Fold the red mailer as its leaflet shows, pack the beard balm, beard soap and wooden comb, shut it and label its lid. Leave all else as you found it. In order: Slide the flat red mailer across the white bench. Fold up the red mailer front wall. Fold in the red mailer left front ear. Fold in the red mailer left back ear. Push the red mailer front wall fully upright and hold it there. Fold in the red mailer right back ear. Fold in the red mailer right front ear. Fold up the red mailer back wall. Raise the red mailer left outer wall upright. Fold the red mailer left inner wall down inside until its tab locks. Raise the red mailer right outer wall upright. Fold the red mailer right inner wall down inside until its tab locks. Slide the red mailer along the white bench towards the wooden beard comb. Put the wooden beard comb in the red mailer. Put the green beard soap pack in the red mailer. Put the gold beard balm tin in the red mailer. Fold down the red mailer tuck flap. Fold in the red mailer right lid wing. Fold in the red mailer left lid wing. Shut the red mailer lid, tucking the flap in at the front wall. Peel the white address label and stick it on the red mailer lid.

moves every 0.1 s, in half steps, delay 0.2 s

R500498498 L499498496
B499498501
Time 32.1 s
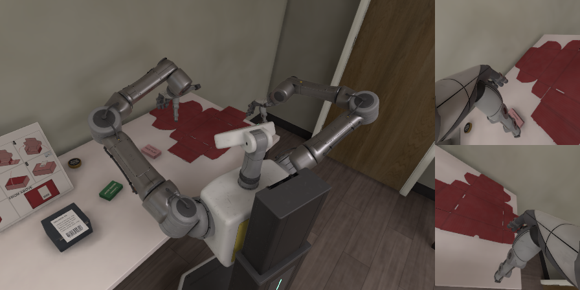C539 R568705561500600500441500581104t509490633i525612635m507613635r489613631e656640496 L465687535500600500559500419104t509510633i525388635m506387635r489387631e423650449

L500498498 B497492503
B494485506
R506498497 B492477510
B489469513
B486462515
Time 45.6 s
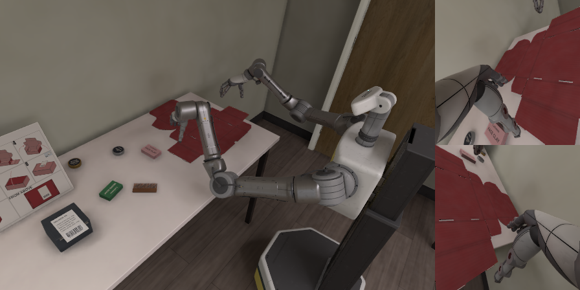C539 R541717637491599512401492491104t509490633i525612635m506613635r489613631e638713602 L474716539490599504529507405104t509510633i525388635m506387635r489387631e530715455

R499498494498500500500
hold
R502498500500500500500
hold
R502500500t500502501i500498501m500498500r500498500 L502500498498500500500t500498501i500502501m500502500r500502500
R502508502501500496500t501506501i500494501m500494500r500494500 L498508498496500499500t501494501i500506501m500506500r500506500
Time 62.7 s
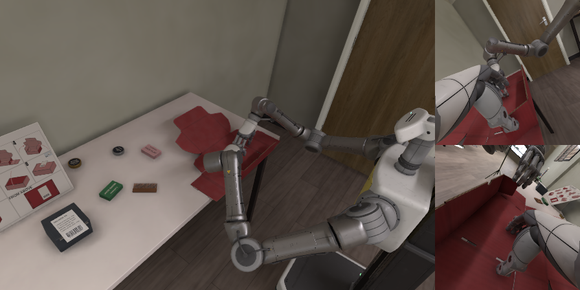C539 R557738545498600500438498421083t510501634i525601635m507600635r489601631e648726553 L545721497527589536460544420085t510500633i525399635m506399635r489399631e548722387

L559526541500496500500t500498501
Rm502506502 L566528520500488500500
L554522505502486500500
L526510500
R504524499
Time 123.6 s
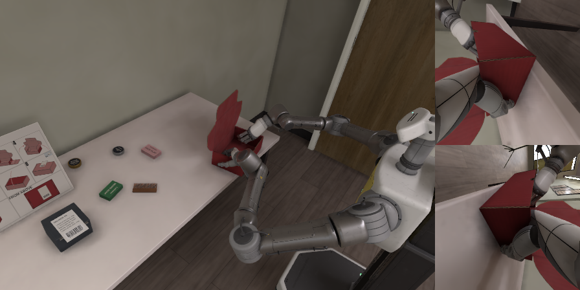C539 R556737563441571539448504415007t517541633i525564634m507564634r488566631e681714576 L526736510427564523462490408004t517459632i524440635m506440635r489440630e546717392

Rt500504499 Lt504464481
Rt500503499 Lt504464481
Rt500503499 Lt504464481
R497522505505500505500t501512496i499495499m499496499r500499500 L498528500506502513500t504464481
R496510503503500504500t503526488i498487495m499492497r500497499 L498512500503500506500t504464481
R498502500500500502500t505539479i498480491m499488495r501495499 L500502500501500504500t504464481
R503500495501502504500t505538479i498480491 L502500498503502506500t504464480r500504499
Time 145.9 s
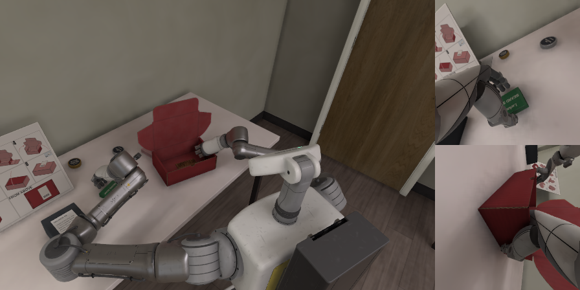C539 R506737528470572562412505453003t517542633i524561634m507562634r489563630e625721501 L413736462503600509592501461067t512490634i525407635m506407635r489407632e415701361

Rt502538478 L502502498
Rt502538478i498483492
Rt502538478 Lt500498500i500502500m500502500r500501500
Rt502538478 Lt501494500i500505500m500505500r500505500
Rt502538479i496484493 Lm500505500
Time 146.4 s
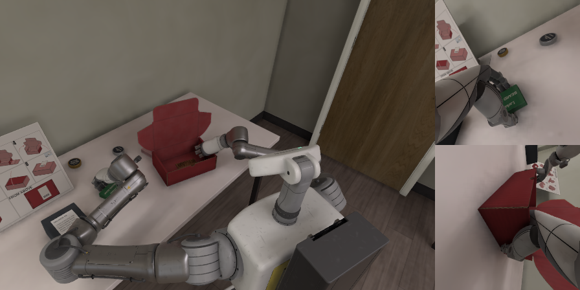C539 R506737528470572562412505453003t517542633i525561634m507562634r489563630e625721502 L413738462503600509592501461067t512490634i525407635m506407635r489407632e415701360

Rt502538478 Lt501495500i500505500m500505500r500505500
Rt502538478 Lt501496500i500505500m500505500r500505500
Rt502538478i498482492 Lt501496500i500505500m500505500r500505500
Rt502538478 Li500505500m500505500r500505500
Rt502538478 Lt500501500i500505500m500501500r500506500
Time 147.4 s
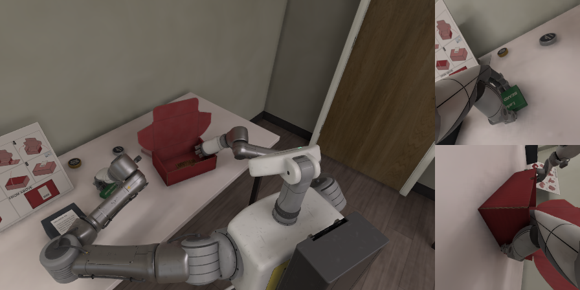C539 R506737528470572562412505453003t517542633i524561634m507562634r489563630e625721501 L413738462503600509592501461048t513482634i525418635m506418635r489418632e415701360

Rt502538478 Lt501482497
Rt502538478 Lt501482497
Rt503538478i496484493 Lt501482497r500503499
Rt503538478 Lt501482497
Rt503538478 L502496500t501482497
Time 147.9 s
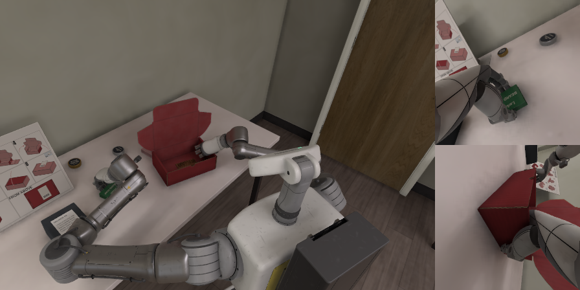C539 R506737528470572562412504453003t517542633i526561634m507562634r489563630e625721501 L413738462503600509592501461047t513481634i525418636m506418635r489418632e415701360

Rt503538478i497483492 L502490500t501482497
Rt503538478 L502484500t501482497
Rt503538478 L502478500t501482497r500502500
Rt503538478 L504468499t501482497
Rt503538478 L511438504498506502500t501482497
Rt503538478 L524410512499514504500t501482497
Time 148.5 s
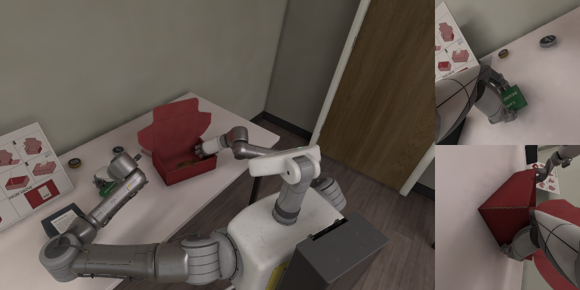C539 R506737528470572562412505453003t517542633i525561634m507562634r489563630e625721501 L414736462503600509592501461047t513481634i524418636m506418635r489418631e415700361

Rt503538478 L549410525501520506500t501482497
Rt503538478 L571426537503526508500t501482497e501470546
Rt503538478 L583442547503526506500t501482497
Rt503538478 L589454550503526506500t501482497
Rt503538478 L594464552503524504500t501482497
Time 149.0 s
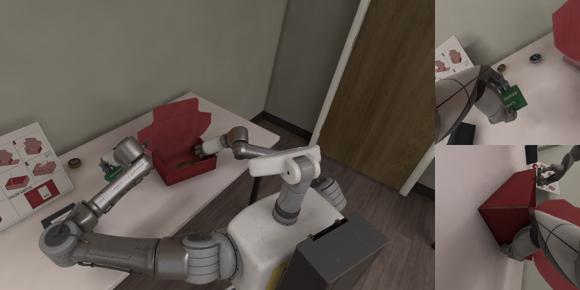C539 R506737528470572562412505453003t517542633i525561634m507562634r489563630e625721501 L421718466501600509587504450047t513481634i525418636m506418635r489418632e414692368

Rt503538478 L595468551503522504500t501482497
Rt503538478 L596474553503520504500t501482497
Rt504538478 L596480553504520501500t501482497e529496576
Rt504538478 L596484553504520501500t500482497e533492576
Rt504538478 L596488553504518501500t500482497
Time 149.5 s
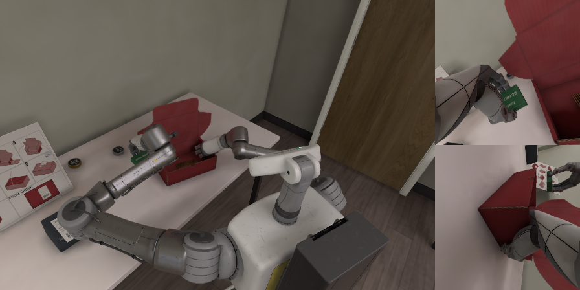C539 R506737528470572562412505453003t517542633i525561634m507562634r489563630e625721501 L448707482498599512572510431047t513481634i525418636m506418635r489418632e419690389

Rt504538478 L596496555504518501500t500482497
Rt504538478 L594502556504516499500t500482497
Rt504538478 L592514556504514499500t500482497
Rt504538478 L586528555502512500500t500482497e548516559
Rt504538478 L562556547495508495500t500482497e542524544
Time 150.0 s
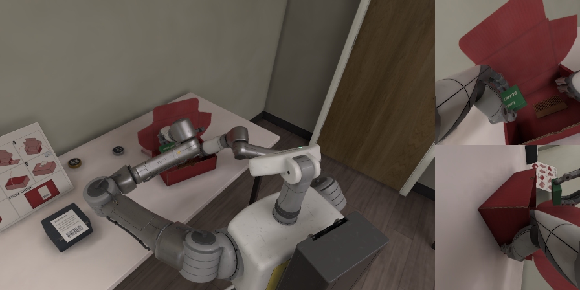C539 R506737528470572562412505453003t517542633i525561634m507562634r489563630e625721501 L474705497499599515559513420047t513481634i525418636m506418635r489418632e430689409

Rt504538478 L536584535488504490500t500482497e528540522
Rt504539478 L513602520486502488500t500482497
Rt504539478 L501602506488502490500t500482497
Rt504539478 L496572499t500482497
R500500498t504539478 L497536496t500482497
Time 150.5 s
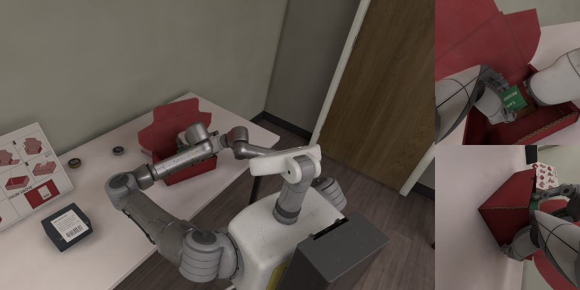C539 R506737528470572562412505453003t517542633i525561634m507562634r489563630e625721501 L489723509505600508554504416047t513481634i525418636m506418635r489418632e441697420

Rt504539478 L499516496t500482497
Rt504539478 L500512498t500482497
Rt504539478 Lt500482497
Rt505539478 Lt500486498i500507499m500505499
Rt505539478i496482492 Lt500495500i500502500m500502500r500501500
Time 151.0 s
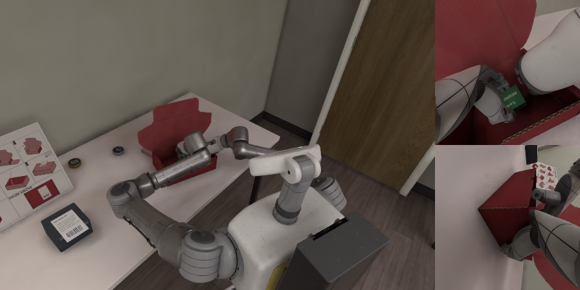C539 R506737528470572562412505453003t517542633i525561634m507562634r489563630e625721501 L489735509508600506553501415047t513481634i525418636m506418635r489418632e441704418

Rt505539478 Lt500501500i500499500m500499500r500499500
Rt505539478
Rt505539478 Li500499500m500499500r500499500
Rt504539478 Lt500501500i500499500m500499500r500498500
Rt504539478 Lt500502500i500497500m500497500r500497500
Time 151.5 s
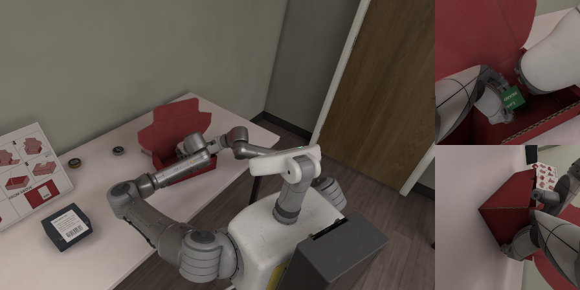C539 R506737528470572562412505453003t517542633i521561634m507562634r489563630e625721501 L489735509508600506553501415050t513483634i525417636m506417636r489417632e441704418

Rt504539478 Lt499506500i500494500m500494500r500493500
Rt504539478 Li500494500m500494500
Rt504539478
Rt504539478 Lr500498500
Rt504539478
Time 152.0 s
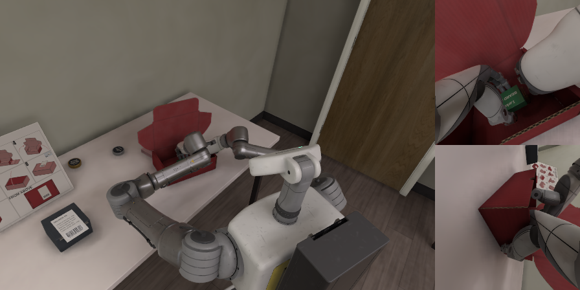C539 R506737528471572562412505453003t517542633i521561634m507562634r489562630e625721502 L489735509508600506553501415061t512488634i525411636m506411636r489410632e441704418

Rt504539478
Rt504539478
Rt504539478
Rt504539478
Rt504539478
Rt504539478
Rt504539478
Rt504539478 L499500496
Rt504539478
Rt504539478
Rt504539478 L500498498
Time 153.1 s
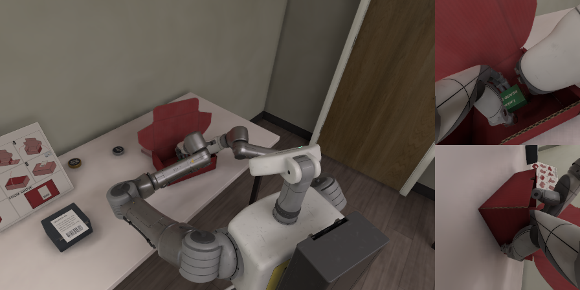C539 R506737528471572562412505453003t517542633i521561634m507562634r489562630e625721502 L489735509508600506553501415064t512489634i525410636m507409636r489409632e441705418

Rt504539478
Rt503539478
Rt503539478 L500490498
Rt503539478 L500474498
Rt503539478 L499448496502500502500t500503500i500496500m500496500r500496500
Rt503539478 L501420494509500507500e493458507
Rt503539478m499488494 L498404486516498510500e488450504
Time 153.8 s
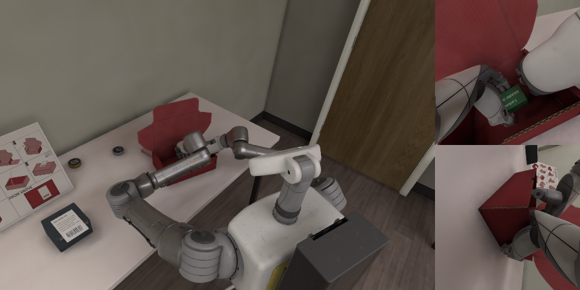C539 R506737528471573562412505453003t517542633i521561634m507562634r489562630e625721502 L489733508508600506553501415064t512489634i525410636m507409636r489409632e441703418

Rt503539478 L490408475518498509500e483458493
Rt503539478r500496499 L474422462513498506500e472466476
Rt503539478 L453430447
Rt503539478 L438438441502498498500
Rt503539478r500495498 L428444443499498496500
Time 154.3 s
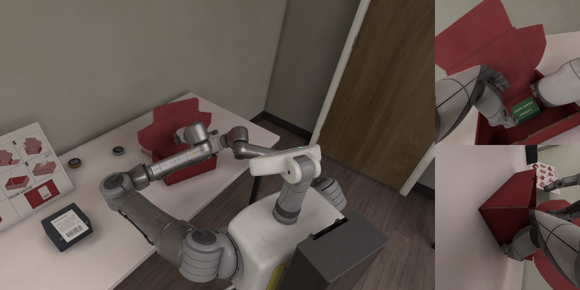C539 R506737528471573562412505453003t517542633i521561634m507562634r489562630e625721502 L486710504501598518554515417070t512492634i525406636m507406636r489405632e436692416

Rt503539478 L419450448
Rt503539478 L412456456498498498500
Rt503539478 L407462463e462480429
Rt503539478 L403470467500498498500e466482427
Rt503539478 L400478472500498498500e470484428
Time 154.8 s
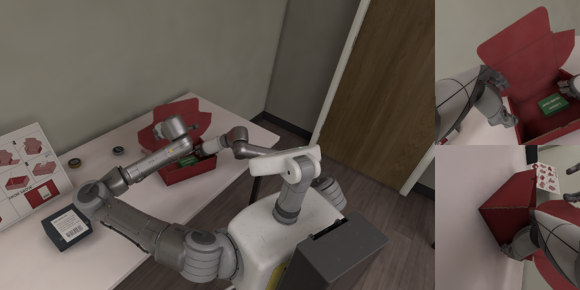C539 R506737528471573562412505453003t517542633i521561634m507562634r488562630e625721502 L468697491502598519555514418070t512492634i525406636m507406636r489405632e423686399

Rt503539478 L397486480500496498500
Rt502539478 L396490486500496500500
Rt502539478 L395498493498496502500
Rt502539478 L394506497498494502500
Rt502539478 L395508501498494502500
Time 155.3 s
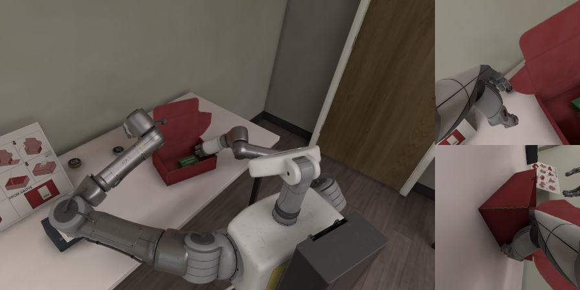C539 R506737528471573562412505453003t517542633i521561634m507562634r488562630e625721502 L438691484504598518558513419070t512492634i525406636m507406636r489405632e416682381

Rt502539478 L397514503498494502500
Rt502539478 L398520507498492502500
Rt502539478 L401526512498492502500
Rt502539478 L403532516498492502500
Rt502539478 L406538517496490503500
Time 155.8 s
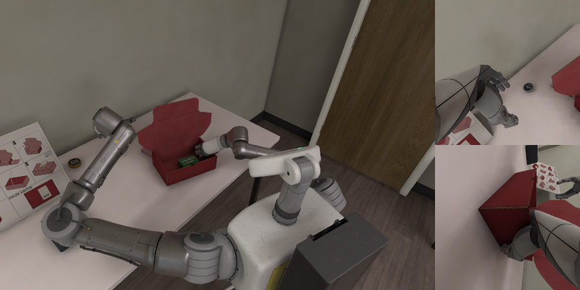C539 R506737528471572562412505453003t517542633i521561634m507562634r488562630e625721502 L412693484502599516561511422070t512492634i525406636m507406636r489405632e415683375

Rt502539478 L408542521496488503500e510508535
Rt502539478 L413546524495486505500e513506544
Rt502539478 L415550526495486505500
Rt502539478 L422560531492484503500
Rt502539478 L429566534490480504500
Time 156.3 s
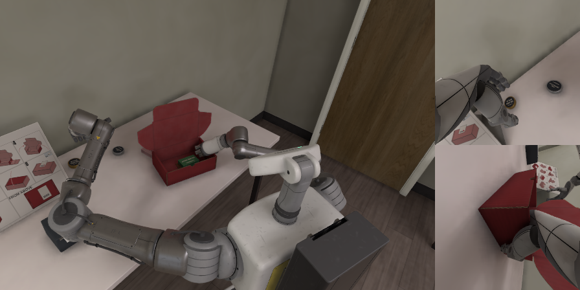C539 R506737528471572562412505453003t517542633i521561634m507562634r488562630e625721502 L382705489500599511569508428070t512492634i525406636m507406636r489405632e416685382

Rt501539478 L445566533490480504500
Rt501539478 L462556528492482503500
Rt501539478 L481536517494486503500
Rt501539478 L495514507
Rt501539478
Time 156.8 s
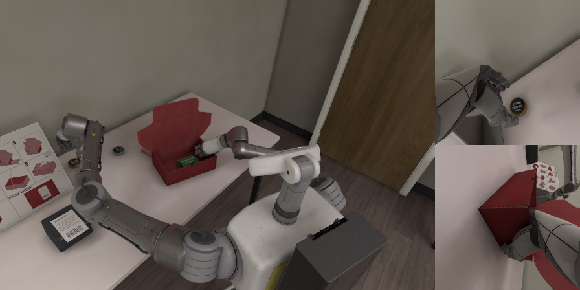C539 R506737528471573562412505453003t517542633i521561634m507562634r488562630e625721502 L364722497499600503579503439070t512492634i525406636m507406636r489405632e425687401

Rt501539478
Rt501539478
Rt501539478
Rt501539478
Rt501539478 L506498501
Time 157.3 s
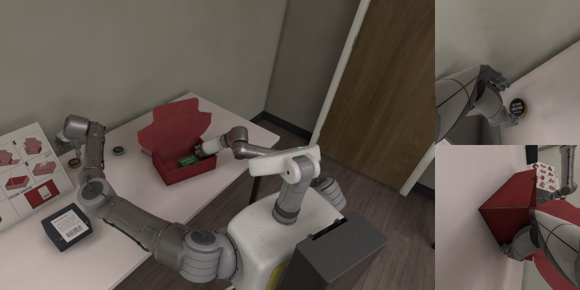C539 R506737528471573562412505453003t517542633i521561634m507562634r488562630e625721502 L363724498498600502581503442070t512492634i525406636m507406636r489405632e426687404

Rt501539478
Rt501539478
Rt500539478r500496499
Rt500539478
Rt500539478 L502502498
Rt500539478m499488494 L502518498
Rt500539478r500495498 L501536496
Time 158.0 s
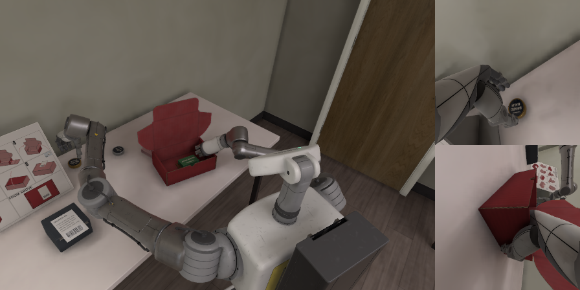C539 R506737528471573562412505453003t517542633i521561634m507562634r488562630e625721502 L363724499498600502581503442070t512492634i525406636m507406636r489405632e427688404

Rt500539478 L499544496
Rt500539478 L499542496
Rt500539478 L500532498
Rt500539478 L502524498
Rt500539478 L504520497
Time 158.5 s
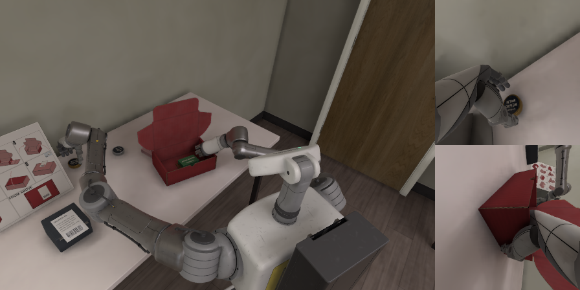C539 R506737528471573562412505453003t517542633i521561634m506562634r488562630e625721502 L363733498498600502581503441070t512492634i525406636m507406636r489405632e427692404

Rt500539478 L504518497
Rt500539478 L502510498
Rt500539478
Rt500539478
Rt500539478 Lt500499500i500501500m500502500r500501500
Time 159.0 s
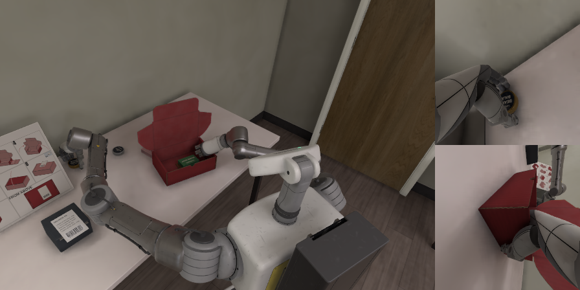C539 R506737528471573562412505453003t517542633i521561634m506562634r488562630e625721502 L363739498498600502581503441070t512492634i525406636m507406636r489405632e428695404

Rt500539478 Lt501496500i500504500m500505500r500504500
Rt499539478
Rt499539478 Lt501496500i500504500m500505500r500505500
Rt499539478 Lt501496500i500504500m500505500r500505500
Rt499539478 Lt501496500i500504500m500505500r500505500
Rt499539478 Lt501496500i500505500m500506500r500505500
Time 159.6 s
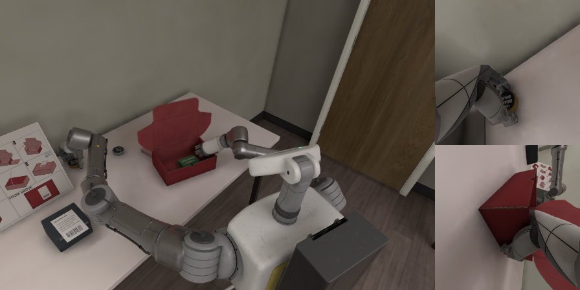C539 R506737528471573562412505453003t517542633i521561634m506562634r488562630e625721502 L363739498498600502581503442064t512490634i525409636m507410636r489408632e428695404

Rt499539478 Lt501496500i500505500m500506500r500505500
Rt499539478 Lt501496500i500505500m500506500r500505500
Rt499539478 Lt500501500i500506500m500500499r500505500
Rt499538478 Li500506500r500506500
Rt499538478 Li500506500r500506500
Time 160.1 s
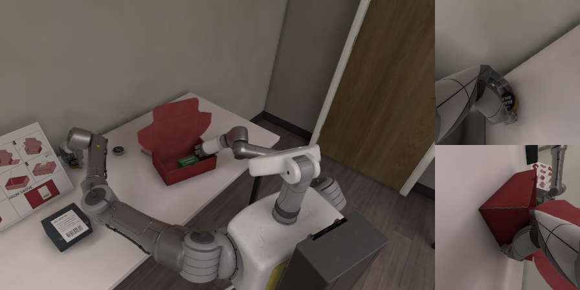C539 R506737528471573562412505453003t517542633i521561634m506562634r488562630e625721502 L363739498498600502581503442052t513486634i525417636m506418636r489417632e428695404

Rt499539478 Li500506500r500506500
Rt499539478 Lt501493500i500503499m500501500r500502500
Rt499538478 Lt501484498i499506498m500504499
Rt499538478 Lt502475496i499509497m500506499
Rt499538478 Lt502477496i499511497r500503499
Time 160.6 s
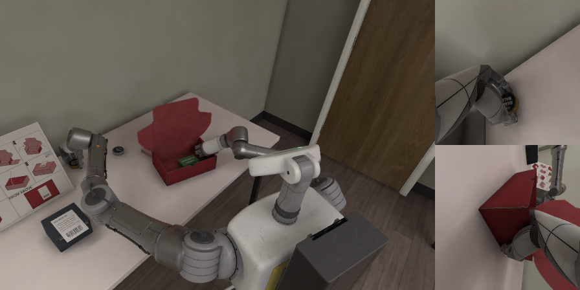C539 R506737528471573562412505453003t517542633i521561634m506562634r488562630e625721502 L363739498498600502581503442051t512488634i525424636m506417635r489425632e428695404

Rt499539478m499489495 Lt502477496i499514497m500508499r500505499
Rt499538478 Lt501478496
Rt499538478 L504498497t501478496
Rt499538478 Lt501477496
Rt499538478 Lt501477496r500504499
Rt499538478 L502492498t501477496
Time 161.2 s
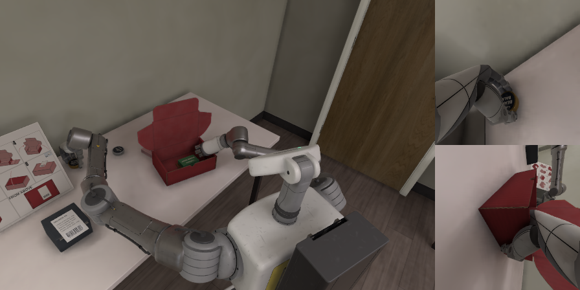C539 R506737528471573562412505453003t517542633i521561634m505562634r488562630e625721502 L363739498498600502581503442047t513484634i525423635m507418635r488425632e428695404

Rt499538478 L502486498t501477496
Rt499538478 L502476500t501477496
Rt499538478 L506466499t501477496e501480506
Rt499538478 L513438494500502502500t501477496e491472493
Rt499538478 L522412488500504502500t501477496e485464480
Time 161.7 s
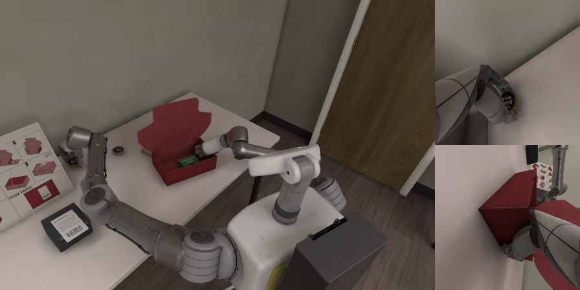C539 R506737528471573562412505453003t517542633i521561634m505562634r488562630e625721502 L363736498498600502581503442047t513484634i525423635m507418635r488426631e427694404

Rt499538478 L545408480503508504500t501477496
Rt499538478 L569418475503512506500t501477496
Rt499538478 L583430472501514506500t501477496
Rt499538478 L591438475501512504500t501477496
Rt499538478 L598448478503512504500t501477496
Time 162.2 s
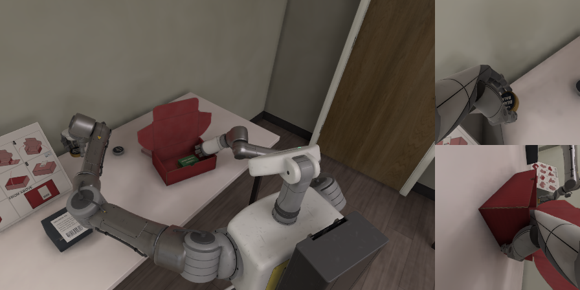C539 R506737528471573562412505453003t517542633i521561634m505562634r488562630e625721502 L372717495494600504578507437047t513484634i525424635m507418635r488426631e421688393

Rt499538478 L600454480503510504500t501477496
Rt499538478i501481491 L604462481503510504500t501477496e493490483
Rt499538478 L607468483503510504500t501477496
Rt499538478i498484493 L607474485502510502500t501477496i498513497
Rt499539478i495492497 L607480487502510502500t501477496r501504499
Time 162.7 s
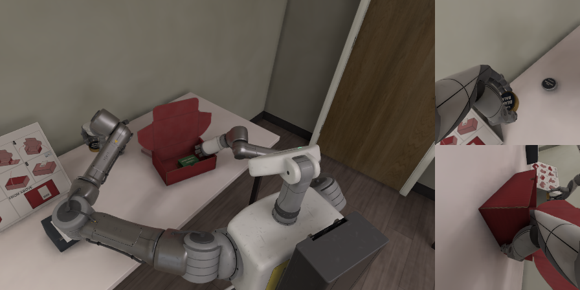C539 R506737528471573562412505453003t517542633i524561634m505562634r488562630e625721502 L397703489489599508570513430047t513484634i525424635m507418635r488426631e417686383

Rt500540477 L610486490502510502500t501477496
Rt498535481i498488495m501491496r501496499 L612492492502508502500t501477496
Rt499539478i498485493m501489495 L612496494502508502500t501477496
Rt499539478i498485494 L611500496500510500500t501477496e515506540
Rt499539478i497486494r500495498 L609508500500510500500t501477496e518504546
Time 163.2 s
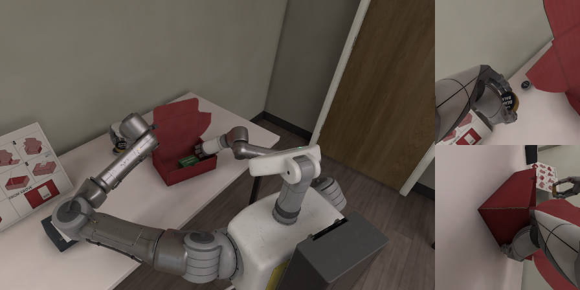C539 R506737528470572562412505453003t517542633i525561634m505562634r488562630e625721501 L426698486486598512564518425047t513484634i525423635m507419635r489426631e417686384

Rt499539478 L610514506502508500500t501477496
Rt499539478i497487494 L607524511502508498500t501477496
Rt499538478i497486494 L602534516499510496500t501477496m500508498
Rt499538478 L590544528499510494500t501477496
Rt499538478 L575556536497510492500t501477496
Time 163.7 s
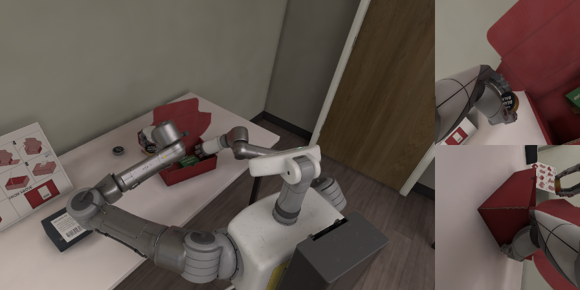C539 R506737528470572562412504453003t517542633i525561634m507562634r488563630e625721501 L455702487486598515557520421047t513484634i525423635m507419635r489426631e422690396

Rt499538478 L550576534488506490500t501477496e530536536
Rt499538478 L525594526482502487500t501477496e521536519
Rt499538479 L508604513484500488500t501477496
Rt499538479 L501600504490500491500t501477496
Rt499538478 L498570498t500477496r500503499
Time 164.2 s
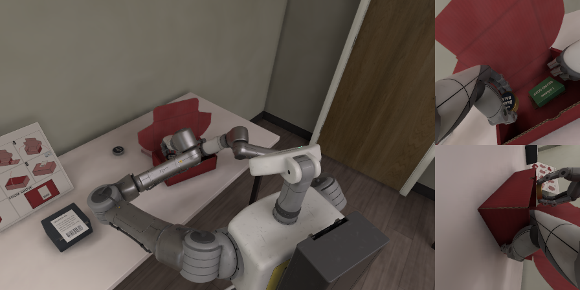C539 R506737528470572562412505453003t517542633i525561634m507562634r488562630e625721501 L473720495495600507553509416047t513484634i525424635m507419635r489426631e431699407

Rt499538478 L499536496t500477496
Rt499538478 L500516498500500500500t500477496
Rt499538478 L500510498t500477496
Rt499538478 Lt500477496
Rt499538478 L500500498t500482497i499510498m500506498r500502500
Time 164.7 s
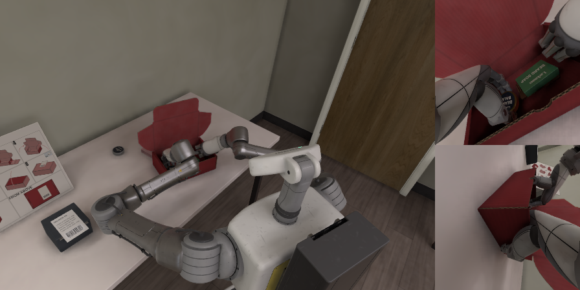C539 R506737528470572562412505453003t517542633i525561634m507562634r488562630e625721501 L473737496499600503554503416047t513484634i525424635m507419635r489426631e432708405

Rt499538478 Lt500494500i500503500m500502500r500501500
Rt499538478 Lt500501500i500499500m500499500r500499500
Rt499538478
Rt500538478 Li500499500m500499500r500499500
Rt500538478 Lt500501500i500499500m500499500r500499500
